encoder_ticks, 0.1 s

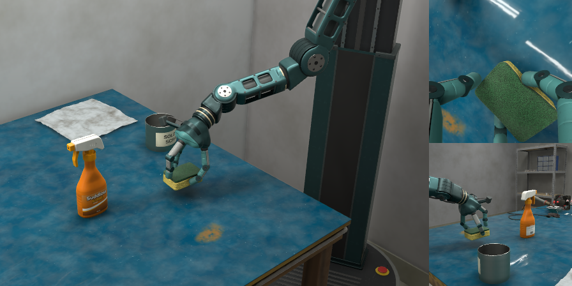R joints 49 15 61 59 -27 108, 468 -350 69, 36 -21 -91, -86 30 -41, 63, tips 0 -38 153, 35 20 153, -35 20 153. Torso joints 778. Camera 1943 306 1056, -82 -31 -48, -37 93 3
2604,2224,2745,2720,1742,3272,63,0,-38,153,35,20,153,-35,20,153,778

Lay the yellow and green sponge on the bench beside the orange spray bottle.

2553,2287,2675,2701,1796,3310,48,0,-38,153,32,18,153,-30,17,153,778
